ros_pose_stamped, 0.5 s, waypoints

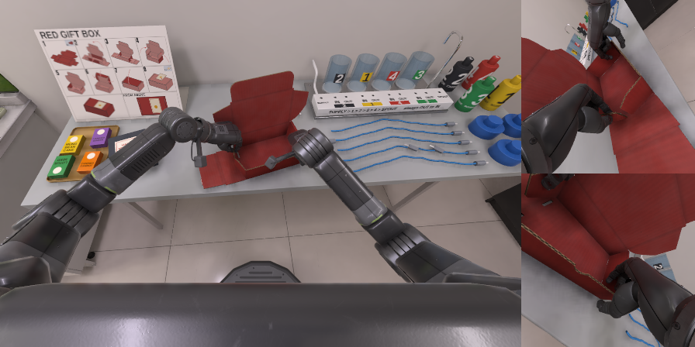R 476 -128 897, 11 -27 -96, 97 25 4, 25, tips 15 19 125, 15 74 126, 6 44 74, -10 40 66, -21 39 60. L 489 92 907, 21 -3 -98, -36 93 -10, 0, tips 11 -45 123, 16 -55 126, 6 -45 63, -10 -43 56, -22 -42 51. Base. Head 0 58. Camera 58 2 1456, 53 0 -85, 0 -100 0
right_pose: {position: {x: 0.4760, y: -0.1279, z: 0.8967}, orientation: {x: 0.607, y: 0.781, z: -0.073, w: 0.126}}
right_gripper: {position: 0.0245}
right_thumb: {thumb_x: 0.0150, thumb_y: 0.0191, thumb_z: 0.1246}
right_index: {index_x: 0.0152, index_y: 0.0737, index_z: 0.1259}
right_middle: {middle_x: 0.0061, middle_y: 0.0435, middle_z: 0.0740}
right_ring: {ring_x: -0.0102, ring_y: 0.0404, ring_z: 0.0660}
right_little: {little_x: -0.0214, little_y: 0.0391, little_z: 0.0598}
left_pose: {position: {x: 0.4893, y: 0.0920, z: 0.9067}, orientation: {x: -0.187, y: 0.977, z: -0.034, w: 0.100}}
left_gripper: {position: 0.0000}
left_thumb: {thumb_x: 0.0107, thumb_y: -0.0449, thumb_z: 0.1229}
left_index: {index_x: 0.0162, index_y: -0.0546, index_z: 0.1255}
left_middle: {middle_x: 0.0063, middle_y: -0.0450, middle_z: 0.0626}
left_ring: {ring_x: -0.0098, ring_y: -0.0428, ring_z: 0.0561}
left_little: {little_x: -0.0215, little_y: -0.0415, little_z: 0.0510}
base: {forward: 0.0000, left: 0.0000, turn_left: 0.000}
head: {pan: 0.000, tilt: 1.013}

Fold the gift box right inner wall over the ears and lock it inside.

right_pose: {position: {x: 0.4795, y: -0.1313, z: 0.8954}, orientation: {x: 0.611, y: 0.778, z: -0.077, w: 0.127}}
right_gripper: {position: 0.0187}
right_thumb: {thumb_x: 0.0150, thumb_y: 0.0229, thumb_z: 0.1246}
right_index: {index_x: 0.0150, index_y: 0.0709, index_z: 0.1257}
right_middle: {middle_x: 0.0061, middle_y: 0.0436, middle_z: 0.0740}
right_ring: {ring_x: -0.0105, ring_y: 0.0404, ring_z: 0.0659}
right_little: {little_x: -0.0212, little_y: 0.0391, little_z: 0.0599}
left_pose: {position: {x: 0.4884, y: 0.0941, z: 0.8965}, orientation: {x: -0.186, y: 0.978, z: -0.028, w: 0.093}}
left_thumb: {thumb_x: 0.0198, thumb_y: -0.0775, thumb_z: 0.1042}
left_index: {index_x: 0.0238, index_y: -0.0199, index_z: 0.1045}
left_middle: {middle_x: 0.0062, middle_y: -0.0444, middle_z: 0.0632}
left_ring: {ring_x: -0.0099, ring_y: -0.0430, ring_z: 0.0559}
left_little: {little_x: -0.0213, little_y: -0.0415, little_z: 0.0512}
base: {forward: 0.0001, left: 0.0000, turn_left: 0.000}
